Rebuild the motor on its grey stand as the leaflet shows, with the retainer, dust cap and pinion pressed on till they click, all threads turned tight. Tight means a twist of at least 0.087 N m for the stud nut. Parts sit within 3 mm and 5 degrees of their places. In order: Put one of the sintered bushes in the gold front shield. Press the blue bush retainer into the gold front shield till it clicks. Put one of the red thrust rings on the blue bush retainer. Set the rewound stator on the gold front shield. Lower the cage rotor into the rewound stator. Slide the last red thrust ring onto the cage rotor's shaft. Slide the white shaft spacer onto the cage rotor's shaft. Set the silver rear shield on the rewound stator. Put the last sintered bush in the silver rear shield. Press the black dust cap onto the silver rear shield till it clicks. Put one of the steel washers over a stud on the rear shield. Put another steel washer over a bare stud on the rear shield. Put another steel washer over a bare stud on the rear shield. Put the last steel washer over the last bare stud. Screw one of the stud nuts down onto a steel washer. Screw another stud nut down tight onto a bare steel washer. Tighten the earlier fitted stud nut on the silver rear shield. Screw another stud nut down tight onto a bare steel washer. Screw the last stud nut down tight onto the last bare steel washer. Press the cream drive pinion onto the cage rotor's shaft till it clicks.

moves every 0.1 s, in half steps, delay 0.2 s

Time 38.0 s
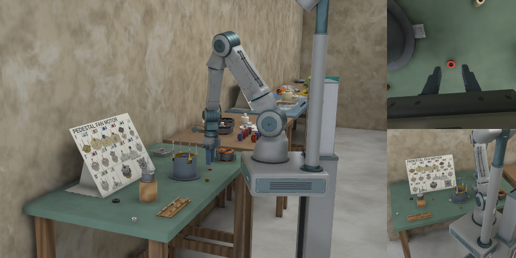C512 R519651755500600500539500592032e531509726

R498532501
R502518499
R500506500
R500500500
hold
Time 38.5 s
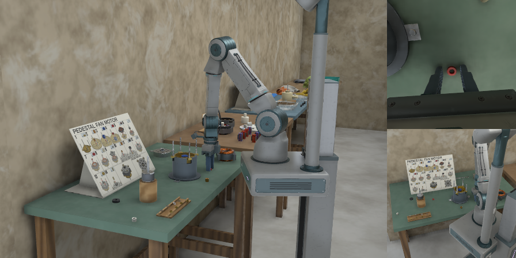C512 R519657755500600500539500592032e528514733

R500500500500500500483
hold
hold
hold
hold
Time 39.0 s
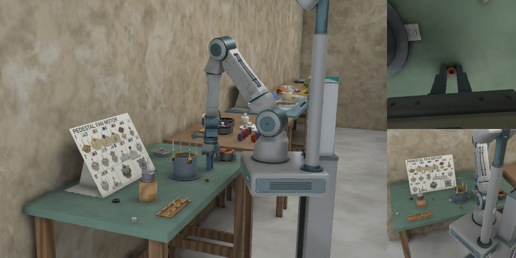C512 R519657755500600500539500592017e528514733

R500500500500500500497
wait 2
R500486500
R500470500
R499442498
R497416497
R491394492
R485384486
